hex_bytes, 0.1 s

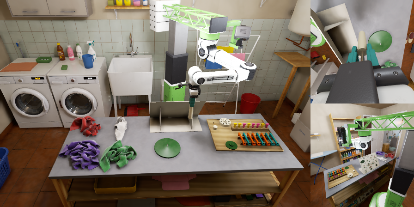R 252 755 1122, 1 100 1, -2 1 -100, 25. Base. Camera 1074, 0 56 83, 100 0 0

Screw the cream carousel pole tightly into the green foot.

70A8B18C17FE803794DD8800800800
